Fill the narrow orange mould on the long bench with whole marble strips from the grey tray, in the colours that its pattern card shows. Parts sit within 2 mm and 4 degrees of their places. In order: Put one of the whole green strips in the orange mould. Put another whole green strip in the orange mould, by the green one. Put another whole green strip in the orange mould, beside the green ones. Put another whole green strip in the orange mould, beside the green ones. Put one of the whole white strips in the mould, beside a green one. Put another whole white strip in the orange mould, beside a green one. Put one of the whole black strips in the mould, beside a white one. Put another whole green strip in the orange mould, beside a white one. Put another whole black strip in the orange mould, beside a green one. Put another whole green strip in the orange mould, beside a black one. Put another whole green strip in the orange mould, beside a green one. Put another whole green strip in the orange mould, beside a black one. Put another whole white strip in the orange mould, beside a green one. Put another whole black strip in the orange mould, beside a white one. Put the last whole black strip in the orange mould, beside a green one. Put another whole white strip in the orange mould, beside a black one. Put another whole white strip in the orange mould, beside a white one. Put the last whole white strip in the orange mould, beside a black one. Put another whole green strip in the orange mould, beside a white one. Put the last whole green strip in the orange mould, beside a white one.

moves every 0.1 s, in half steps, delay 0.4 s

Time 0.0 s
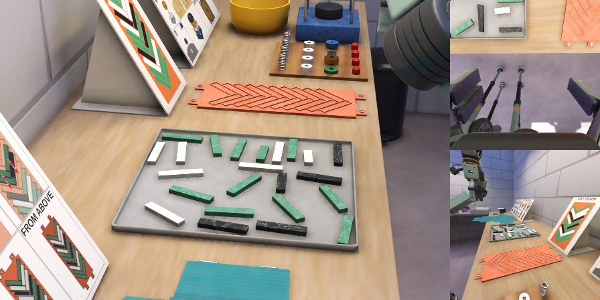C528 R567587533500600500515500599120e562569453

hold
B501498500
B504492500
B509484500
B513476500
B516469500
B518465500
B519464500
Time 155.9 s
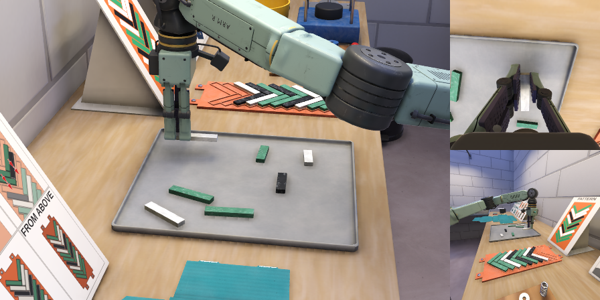C528 R480633528498600497512503599014e547591470

R532500614499536503500
R531502616497536503500
R531504616497536503500
R530506615499536504500
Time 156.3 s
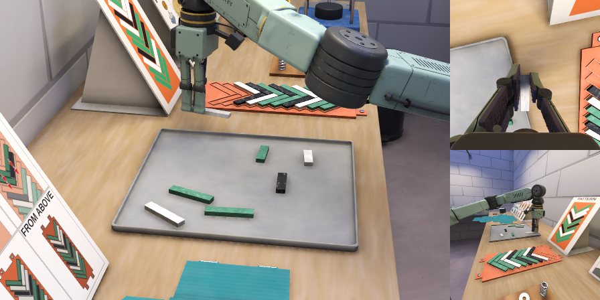C528 R487632554496600495538506592014e542589484

R530508615499536504500
R529510611499534503500
R525510593499528503500
R517510566501520504500
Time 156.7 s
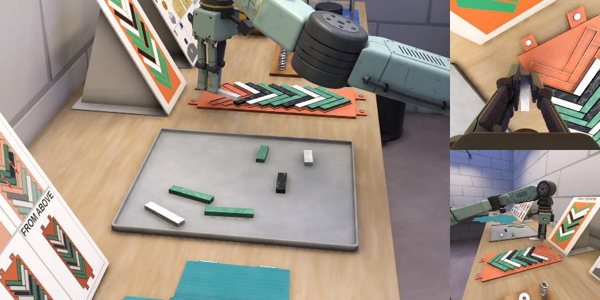C528 R493632579493600494561509578014e538589502

R508510533
R501510510501502502500
R500506500
hold
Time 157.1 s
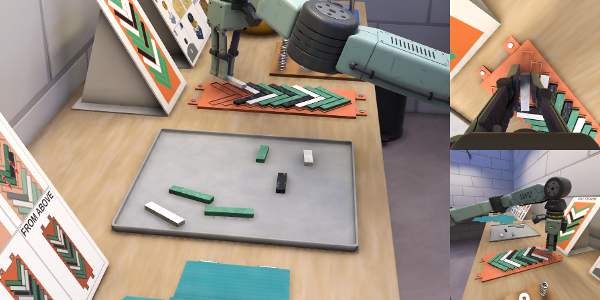C528 R499634601489599495578512562014e538590520

hold
hold
R500512500499500498500
R502522499
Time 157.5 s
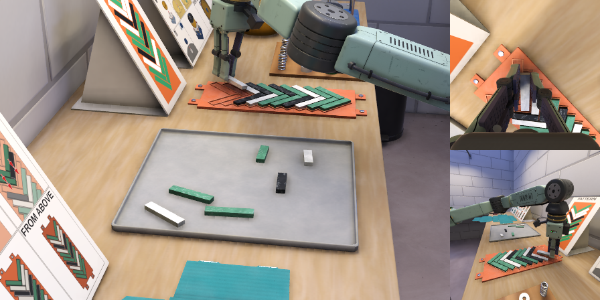C528 R500636604488599495579513560014e538591523

R504520499499500498500
R503508497497500497500
R504504499498500494500
R503504501501500491500
R500504500508500487500
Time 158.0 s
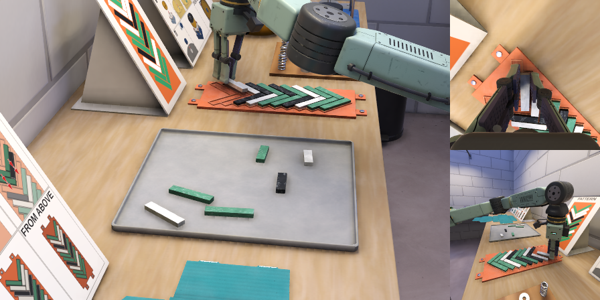C528 R500638604489599495579512560014e538592523

R496506499512500485500
R496504499509500488500
hold
hold
